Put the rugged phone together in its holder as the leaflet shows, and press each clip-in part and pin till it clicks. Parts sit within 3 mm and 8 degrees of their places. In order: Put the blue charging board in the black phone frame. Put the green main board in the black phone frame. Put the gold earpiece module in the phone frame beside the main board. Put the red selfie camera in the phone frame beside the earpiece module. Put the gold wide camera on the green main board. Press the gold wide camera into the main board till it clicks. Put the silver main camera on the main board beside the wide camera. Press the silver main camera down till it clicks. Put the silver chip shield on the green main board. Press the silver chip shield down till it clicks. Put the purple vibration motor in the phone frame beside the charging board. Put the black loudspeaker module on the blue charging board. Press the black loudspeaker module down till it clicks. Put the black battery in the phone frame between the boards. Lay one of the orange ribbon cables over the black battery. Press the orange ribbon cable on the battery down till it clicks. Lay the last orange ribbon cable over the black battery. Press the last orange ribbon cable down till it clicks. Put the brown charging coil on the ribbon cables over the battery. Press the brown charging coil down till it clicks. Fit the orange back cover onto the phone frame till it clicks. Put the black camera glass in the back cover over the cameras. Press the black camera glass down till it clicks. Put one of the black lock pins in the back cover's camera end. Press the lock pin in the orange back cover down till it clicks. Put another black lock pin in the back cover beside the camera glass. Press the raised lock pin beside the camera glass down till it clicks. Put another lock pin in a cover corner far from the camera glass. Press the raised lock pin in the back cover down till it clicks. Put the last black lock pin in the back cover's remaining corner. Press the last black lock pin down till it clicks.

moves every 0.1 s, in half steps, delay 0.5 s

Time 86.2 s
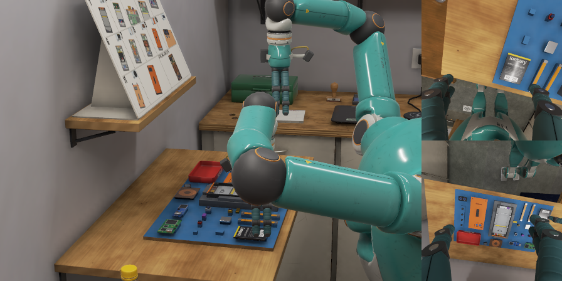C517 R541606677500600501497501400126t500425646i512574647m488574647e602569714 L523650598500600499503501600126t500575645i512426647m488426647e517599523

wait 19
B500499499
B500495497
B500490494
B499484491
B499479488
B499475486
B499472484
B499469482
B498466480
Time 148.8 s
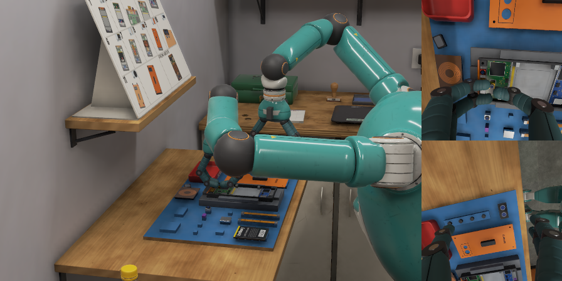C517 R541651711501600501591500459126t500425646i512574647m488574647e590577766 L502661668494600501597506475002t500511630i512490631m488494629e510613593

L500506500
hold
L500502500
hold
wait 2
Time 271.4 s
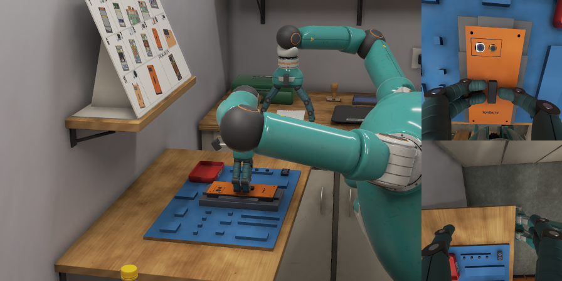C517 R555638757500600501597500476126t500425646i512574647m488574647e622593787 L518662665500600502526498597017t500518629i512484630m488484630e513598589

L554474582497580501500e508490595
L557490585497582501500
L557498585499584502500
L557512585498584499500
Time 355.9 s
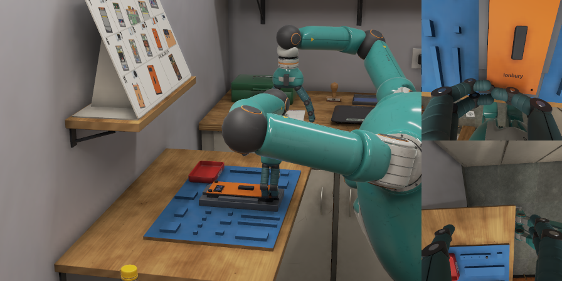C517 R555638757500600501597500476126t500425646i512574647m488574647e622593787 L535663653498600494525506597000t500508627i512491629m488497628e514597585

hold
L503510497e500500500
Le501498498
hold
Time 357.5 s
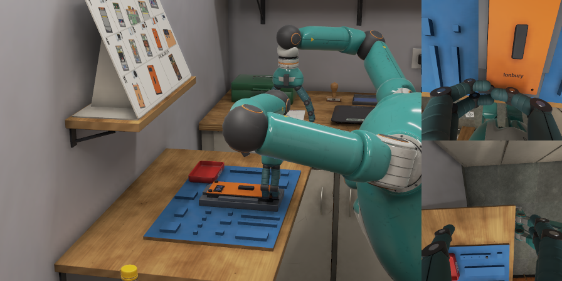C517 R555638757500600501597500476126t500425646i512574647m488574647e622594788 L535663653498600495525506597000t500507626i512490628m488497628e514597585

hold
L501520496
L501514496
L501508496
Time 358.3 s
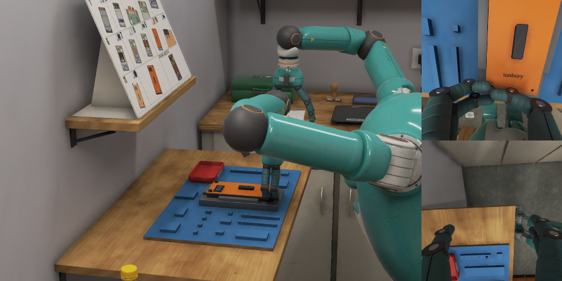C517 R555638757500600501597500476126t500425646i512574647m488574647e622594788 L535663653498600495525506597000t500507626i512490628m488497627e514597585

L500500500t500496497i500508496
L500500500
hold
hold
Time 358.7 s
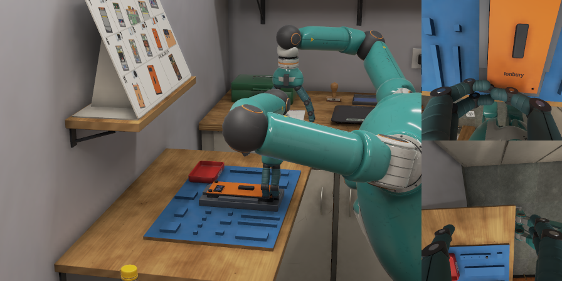C517 R555638757500600501597500476126t500425646i512574647m488574647e622594788 L535662653498600494525506597000t500507628i512490631m488497628e515596585

hold
hold
L500502500t500490493i500512493m500506497
L499504502t500490494i500511494
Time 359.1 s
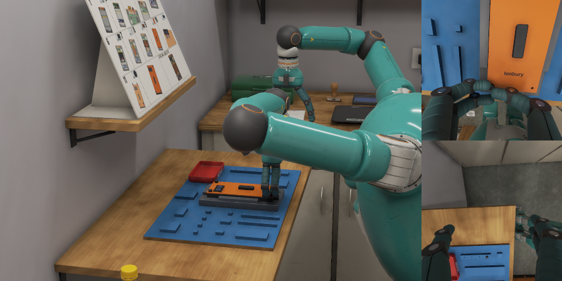C517 R555638757500600501597500476126t500425646i512574647m488574647e622594788 L535662653499600494525506597000t500507628i512490630m488497628e515596585

Lt500497498i500504498m500501499
Lt500502501i500499501m500497501
L500504500t500503501i500498501m500496501
Lt500504500i500497500m500495500
Lt500505500i500496500m500495500
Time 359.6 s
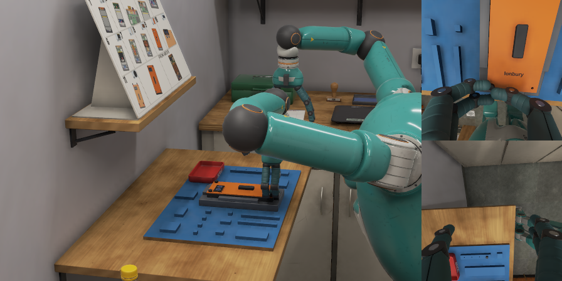C517 R555638757500600501597500476126t500425646i512574647m488574647e622594788 L535662653499600494525506597000t500507627i512490630m488499627e515597585

Lt500509502i500492500m500490502
Li500492500m500490502
Lt500507502i500495500m500492502
Lt500506502i500501500
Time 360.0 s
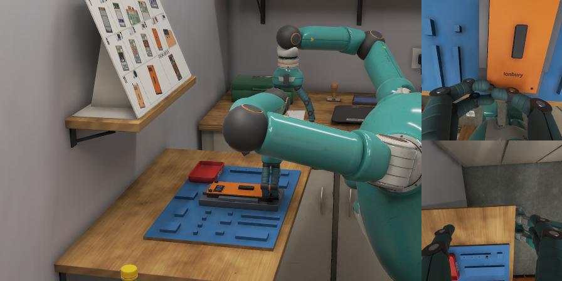C517 R555638757500600501597500476126t500425646i512574647m488574647e622594788 L535662653499600494525506597001t500509628i512488631m488495628e515597585

hold
L499500502t500505503
L500496500
L500494500
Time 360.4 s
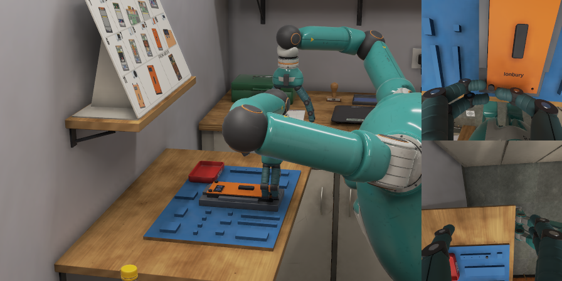C517 R555638756500600501597500476126t500425646i512574647m488574647e622594788 L535662653499600494525506597016t500516628i512481630m488485630e515597585

L500492500t500502502
L499490502t500499500
L500492500t500497499
L502496501
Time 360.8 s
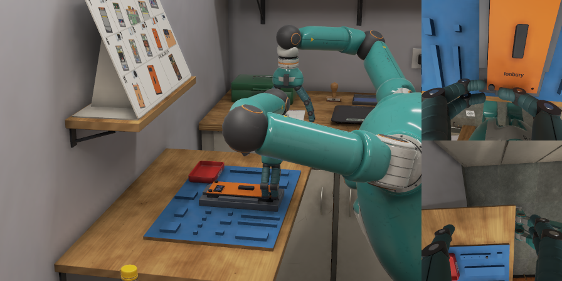C517 R555638756500600501597500476126t500425646i512574647m488574647e622594788 L535662653499600494525506597019t500519629i512483630m488484630e515597585

Lt500498499
hold
hold
hold
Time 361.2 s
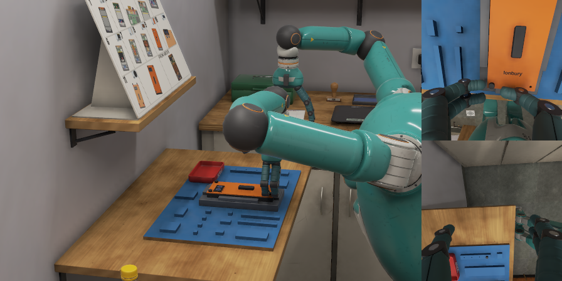C517 R555638757500600501597500476126t500425646i512574647m488574647e622594788 L535660653499600494525506597021t500521631i512483630m488483630e515596585

L495488494503500499500
L490480486504500499500
L487492481507500498500
L487510481507500498500
L491512489
L497508497
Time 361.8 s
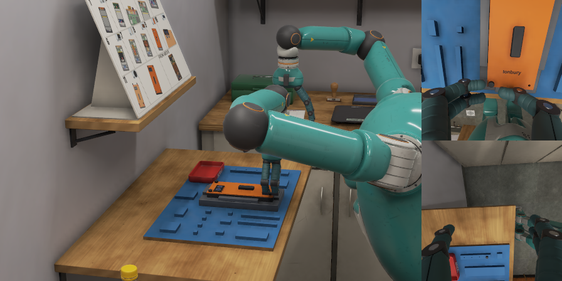C517 R555638757500600501597500476126t500425646i512574647m488574647e622594788 L535659653499600495525506597018t500519630i512483630m488483630e515595584

L499512502
L501520503
L502522501e497502501
L501524498
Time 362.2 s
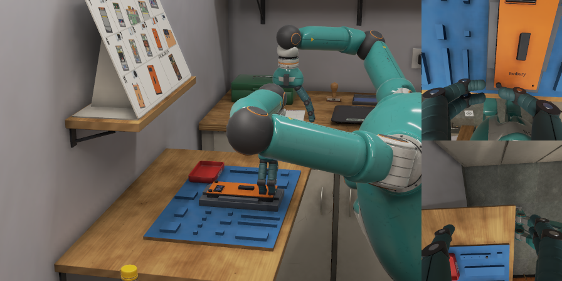C517 R555638756500600501597500476126t500425646i512574647m488574647e622594788 L532659650500600499525501597018t500519630i512483630m488483630e517597577

L499522497t500502503
L499520496t500502504
L499520496498500499500t500503506
Lt500504507
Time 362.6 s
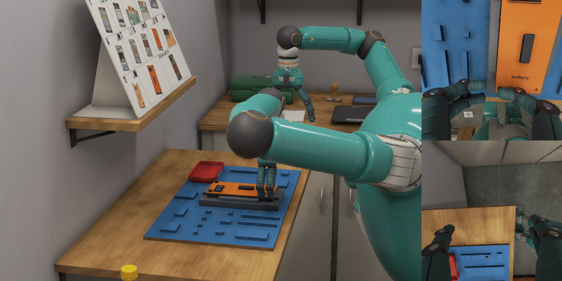C517 R555638757500600501597500476126t500425646i512574647m488574647e622593788 L532661650500600499525501597017t500517627i512483630m488483630e516597577

Lt500505508
Lt500506509
Lt500507510
Lt500508510
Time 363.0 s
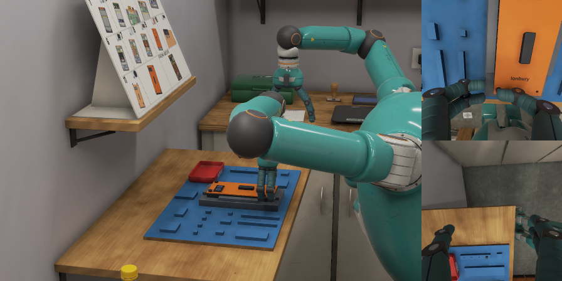C517 R555638757500600501597500476126t500425646i512574647m488574647e622593787 L532662651499600500526500597015t500515624i512483630m488483630e516598577

L500516494t500509510
L498504493t500510511
L499490496t500504507i500504500m500503500
L501482511t500501501i500502499m500502499
L504476533t500491494i500507497m500507497
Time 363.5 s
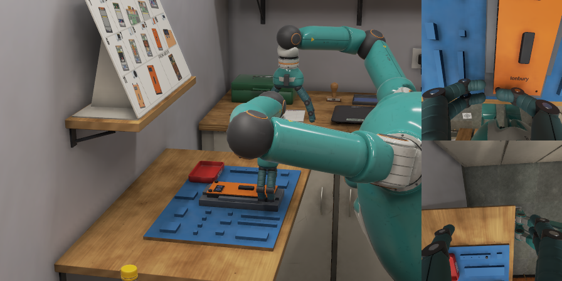C517 R555638757500600501597500476126t500425646i512574647m488574647e622593787 L532662651499600501526499597015t500515625i512483630m488483630e516598577

L507474559497500501500t500484489i500511495m500511495
L508478582497500501500i500511495m500510495
L508488599t500505503i500497503m500497503
L510494608497500501500t500509506m500493505e499490617
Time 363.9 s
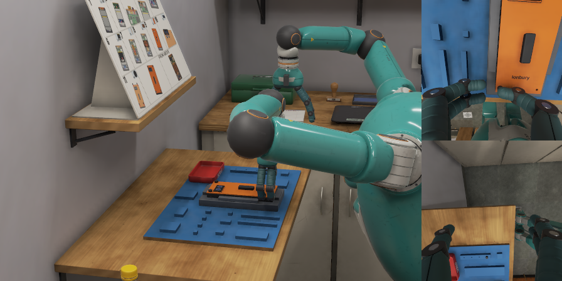C517 R555638756500600501597500476126t500425646i512574647m488574647e622593787 L532660650500600500525500597017t500519632i512485630m488485630e516596578

L511500611497500501500e508492620
L511504611497500501500t500503502e516498616
L509510610
L510514608499502502500
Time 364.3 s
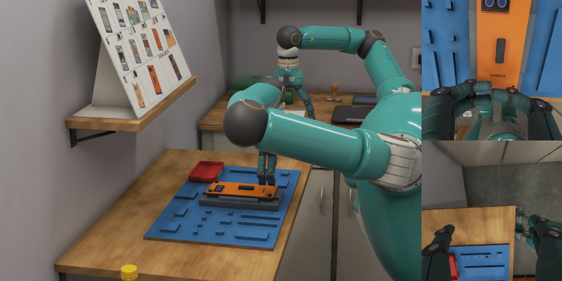C517 R555638757500600501597500476126t500425646i512574647m488574647e622593787 L534655667499600498525502597000t500506624i512494627m488493626e514594596

L510518602499502502500
L509524591499500502500
L506530567
L503532543500500500500
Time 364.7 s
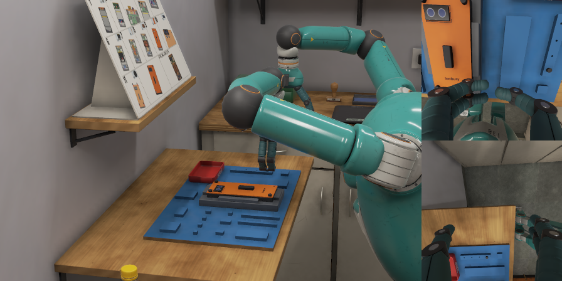C517 R555638757501600501597500476126t500425646i512574647m488574647e622594788 L536656691498600495525505597010t500514629i512487631m488487631e517594622

L498526520
L498518506
L500510500
L500506500
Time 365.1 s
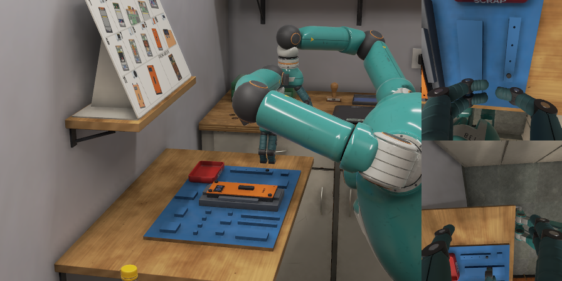C517 R555638757500600501597500476126t500425646i512574647m488574647e622594788 L538660709497600493526507596010t500514629i512487631m488487631e524598641

hold
hold
hold
hold
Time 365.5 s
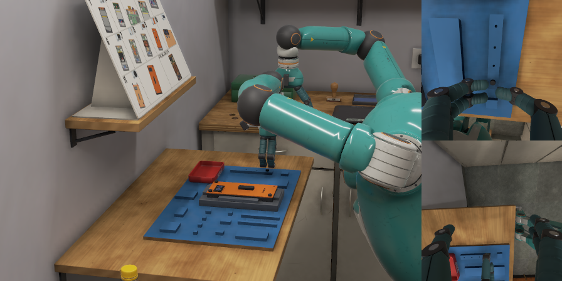C517 R555638757500600501597500476126t500425646i512574647m488574647e622594787 L538665713497600493526507596010t500514629i512487631m488487631e524601643

hold
L500504500
L500510500
L500512500
L500510500
L500508500
hold
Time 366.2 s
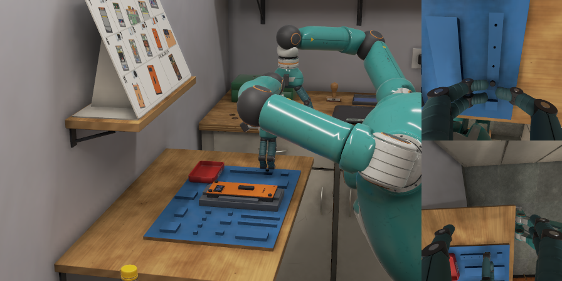C517 R555638757500600501597500476126t500425646i512574647m488574647e622594788 L538666713497600493526507596010t500514629i512487631m488487631e524601643

hold
Lt500495500i500504500m500504500
Lt500494500i500505500m500505500
Li500505500m500505500
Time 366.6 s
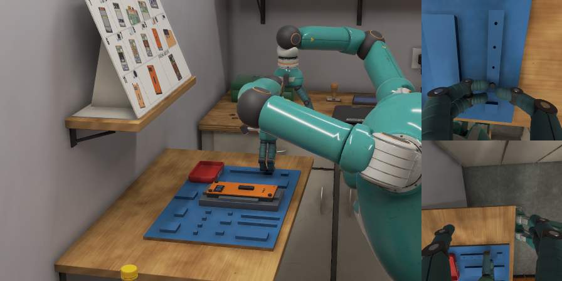C517 R555638757500600501597500476126t500425646i512574647m488574647e622594788 L538668713497600493526507596010t500514629i512487631m488487631e524602643

Lt500501500i500505500m500505500
Lt500500499i500501499m500501500
Lt500498498i500502498m500501499
Lt500496497i500502498m500501498
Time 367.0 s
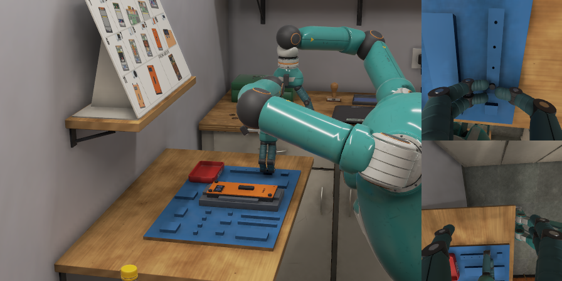C517 R555638757500600501597500476126t500425646i512574647m488574647e622594788 L538668713497600493526507596004t500511629i512490631m488490631e524602643

Lt500496498
Li500504498
hold
hold
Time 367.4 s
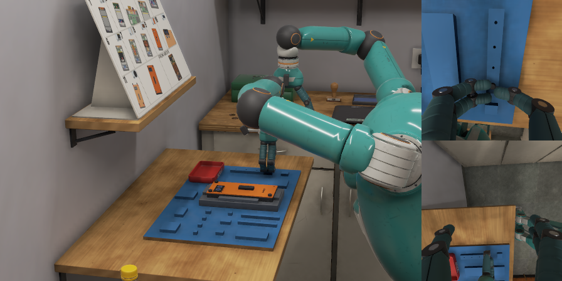C517 R555638757500600501597500476126t500425646i512574647m488574647e622594788 L538668713497600493526507596003t500511630i512490631m488493630e524602643

L500498500
L500494500
L501488498
L501482498
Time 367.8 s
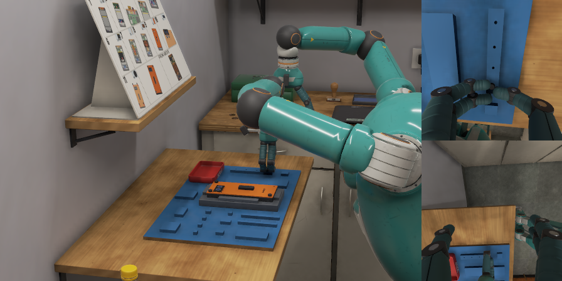C517 R555638757500600501597500476126t500425646i512574647m488574647e622594788 L538668713497600493526507596002t500511629i512490631m488494629e524602643

L500472494
L500462485
L502456461
L501456437
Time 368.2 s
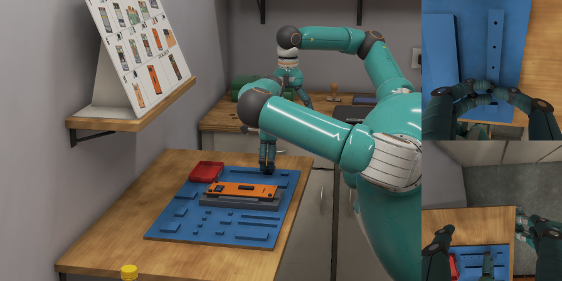C517 R555638757500600501597500476126t500425646i512574647m488574647e622594788 L538666713497600493526507596002t500511629i512490631m488494629e524602643

L501466416
L501476406e472474409
L500486401e477478409
L502494400
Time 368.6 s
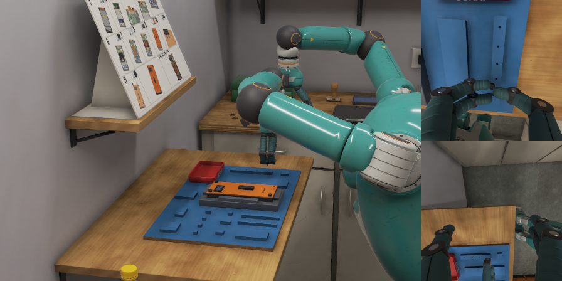C517 R555638757500600501597500476126t500425646i512574647m488574647e622594788 L538659709497600494526507596002t500511629i512490631m488494629e523597639

L503504404
L499510416
L500514435
L499518456
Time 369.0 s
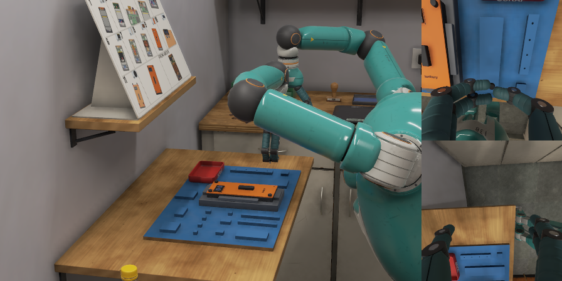C517 R555638757500600501597500476126t500425646i512574647m488574647e622593787 L538653690497600494526506596002t500511629i512490631m488494629e517592621

L500518479
L500516494
L500510500
L500506500
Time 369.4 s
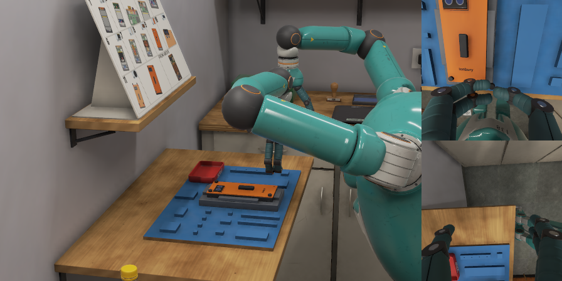C517 R555638756500600501597500476126t500425646i512574647m488574647e622593788 L539655671498600494526506596002t500511629i512490631m488494629e514592604

hold
hold
hold
hold
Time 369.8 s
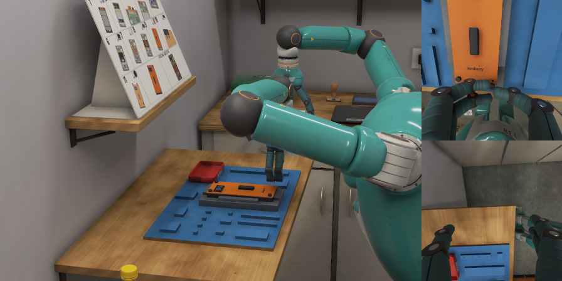C517 R555638757500600501597500476126t500425646i512574647m488574647e622593787 L539658668498600493526507596002t500511629i512490631m488494629e514594602

hold
L499502502502498501500
L499504502
L500504500
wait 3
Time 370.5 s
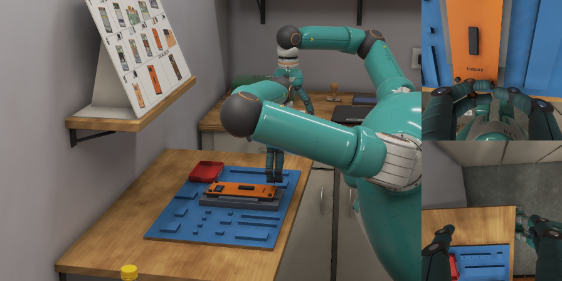C517 R555638757500600501597500476126t500425646i512574647m488574647e622593787 L539659669498600494525506597002t500511629i512490631m488494629e514594602

hold
L500502500
L500504500
L500504500
L500504500
hold
L500502500
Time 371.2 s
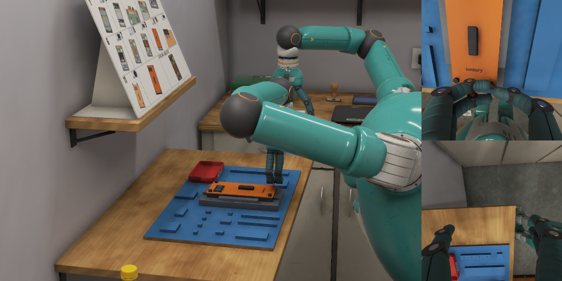C517 R555638757500600501597500476126t500425646i512574647m488574647e622593787 L539659669498600494525506597002t500511629i512490631m488494629e514595602

L500502500
L500504500
hold
L500504500t500498499i500505497
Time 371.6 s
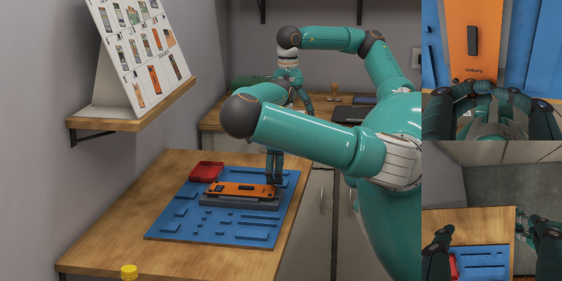C517 R555638757500600501597500476126t500425646i512574647m488574647e622593787 L539660669498600494525506597002t500510629i512490631m488494629e513595602

hold
hold
hold
Lt500496498i500505497m500501500
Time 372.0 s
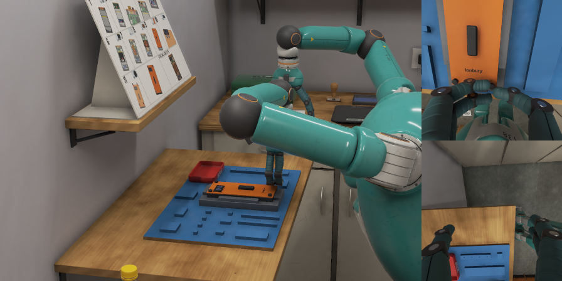C517 R555638757500600501597500476126t500425646i512574647m488574647e622593787 L539660669498600494525506597002t500510629i512490631m488494629e513595602

hold
L500504500
hold
hold
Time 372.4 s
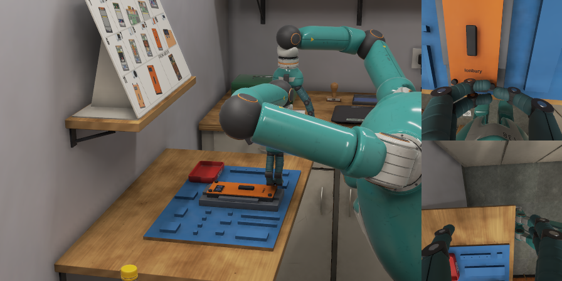C517 R555638757500600501597500476126t500425646i512574647m488574647e622593787 L539661669498600494525506597002t500511630i512490631m488494629e513595602

L498506499
hold
hold
hold
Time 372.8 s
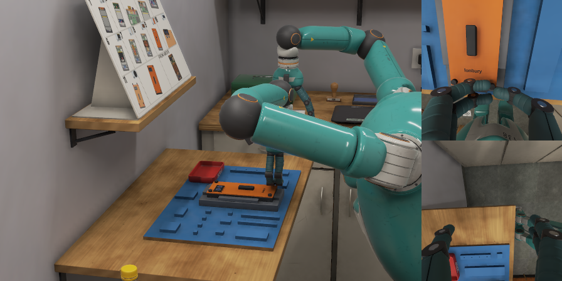C517 R555638757500600501597500476126t500425646i512574647m488574647e622593787 L539661669498600494525506597002t500511630i512490630m488495629e513595602

hold
hold
L501504498
L503504499i500506498m500501500
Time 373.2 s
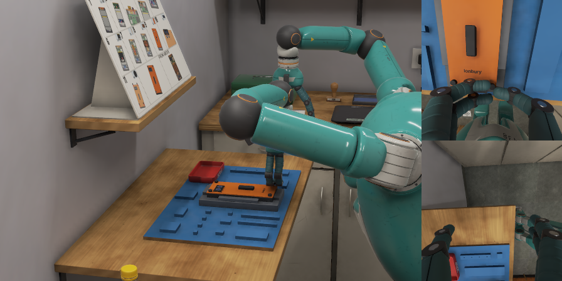C517 R555638757500600501597500476126t500425646i512574647m488574647e622593787 L538661669498600494525506597002t500511630i512490630m488495629e513596602

hold
L502504501
hold
L500506500
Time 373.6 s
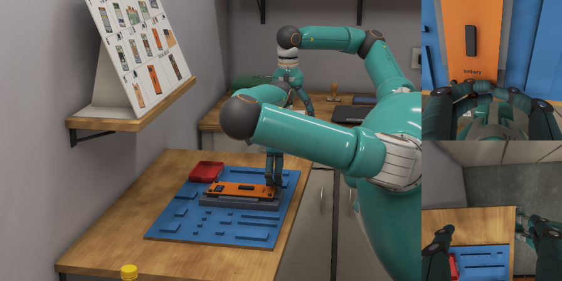C517 R555638756500600501597500476126t500425646i512574647m488574647e622593787 L538661669498600494525506597000t500509629i512490630m488495629e513596602

hold
hold
hold
L499504497
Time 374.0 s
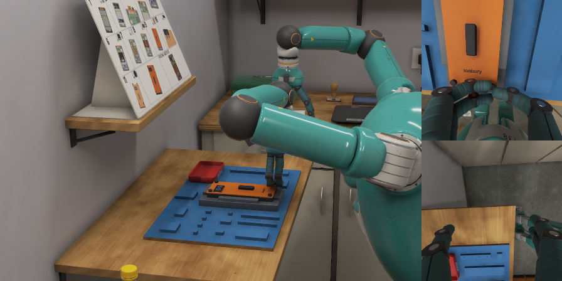C517 R555638757500600501597500476126t500425646i512574647m488574647e622593787 L539661669498600494525506597000t500509628i512491630m488496629e513596602

hold
hold
Lt500496499
L499506496m500501499
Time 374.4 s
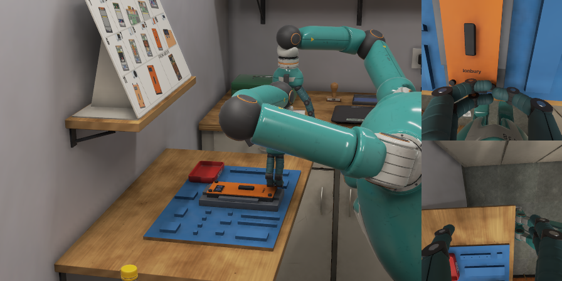C517 R555638757500600501597500476126t500425646i512574647m488574647e622593787 L539662669498600494525506597000t500509628i512492629m488496629e513596602

Li500505498
L499508497
L497510497
L497510497
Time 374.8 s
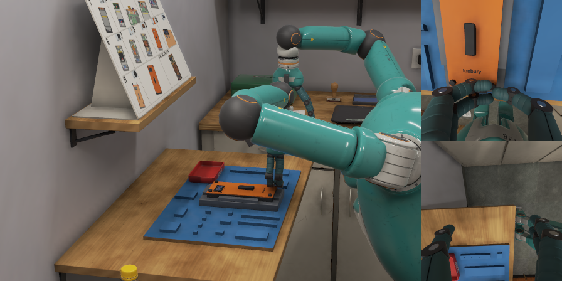C517 R555638757500600501597500476126t500425646i512574647m488574647e622593787 L539662669498600494525506597000t500509628i512492629m488496629e513596602

hold
L499508497
hold
hold
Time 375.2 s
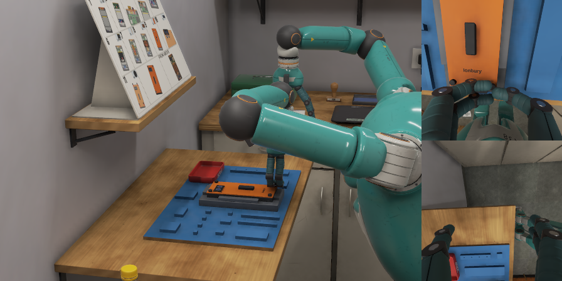C517 R555638757500600501597500476126t500425646i512574647m488574647e622593787 L539662669498600495525506597000t500509628i512492629m488496628e513596602

hold
L497508495t500495498m500501500
hold
L497510495
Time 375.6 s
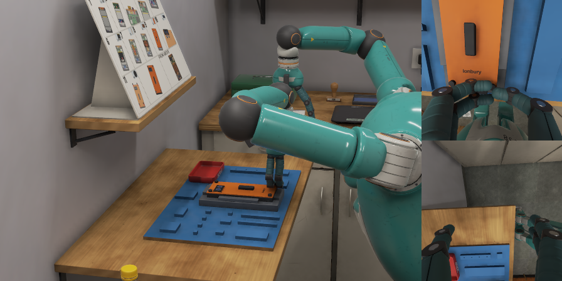C517 R555638757500600501597500476126t500425646i512574647m488574647e622593787 L539662669498600495525506597000t500509628i512492629m488496628e513596602

hold
L499512497t500496499i500506498
hold
hold
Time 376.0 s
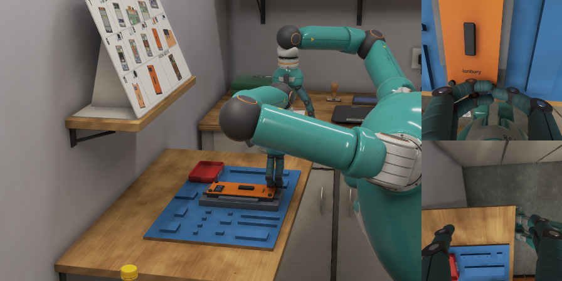C517 R555638757500600501597500476126t500425646i512574647m488574647e622593787 L539662668498600495525506597000t500508628i512492629m488497628e513596602

L499510497
hold
hold
hold
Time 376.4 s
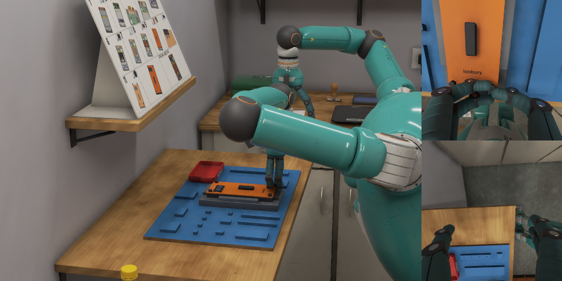C517 R555638757500600501597500476126t500425646i512574647m488574647e622593787 L539663668498600495525506597000t500508627i512491629m488497628e513597601

L499512497
L498514499i500507498
L500516500e499500502
L498518499i500507498m500501499
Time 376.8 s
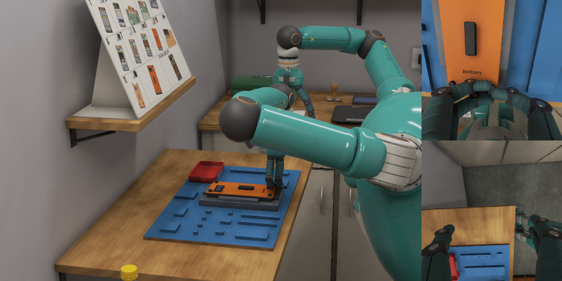C517 R555638757500600501597500476126t500425646i512574647m488574647e622593787 L539663668498600495525506597000t500508627i512491629m488497628e513597601

L499520497t500495499
L499520497
L499522497
L499524497
